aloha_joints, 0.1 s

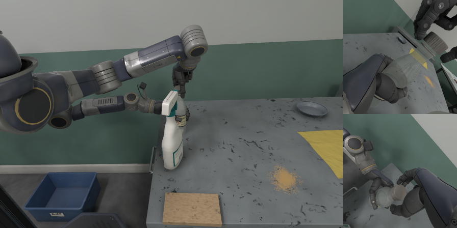R joints -30 76 68 78 -31 -112 -87, 565 -147 209, 0 2 -100, 51 86 1, 54, tips 15 13 125, 24 81 125, 6 81 125, -10 41 64, -22 40 58. L joints -8 27 -26 64 76 -25 14, 564 -163 92, -3 -97 -25, -100 3 0, 26, tips 14 -23 122, 21 -64 124, 4 -66 123, -12 -70 121, -28 -81 110. Torso joints 574. Camera 90 -635 560, 54 63 -56, 73 -68 -5
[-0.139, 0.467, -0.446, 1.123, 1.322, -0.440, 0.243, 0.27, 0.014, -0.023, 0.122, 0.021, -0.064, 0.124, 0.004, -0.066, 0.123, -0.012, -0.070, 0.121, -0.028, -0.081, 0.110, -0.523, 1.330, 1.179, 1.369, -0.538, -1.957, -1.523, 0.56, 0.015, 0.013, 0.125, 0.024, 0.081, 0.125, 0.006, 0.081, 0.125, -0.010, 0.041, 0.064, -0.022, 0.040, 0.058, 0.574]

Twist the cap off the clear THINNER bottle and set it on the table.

[-0.140, 0.466, -0.445, 1.121, 1.326, -0.439, 0.239, 0.12, 0.016, -0.047, 0.116, 0.020, -0.049, 0.119, 0.004, -0.059, 0.121, -0.012, -0.063, 0.119, -0.028, -0.081, 0.110, -0.656, 1.314, 1.207, 1.536, -0.620, -1.783, -1.261, 0.55, 0.015, 0.013, 0.124, 0.024, 0.081, 0.125, 0.006, 0.082, 0.126, -0.010, 0.041, 0.066, -0.021, 0.040, 0.059, 0.574]
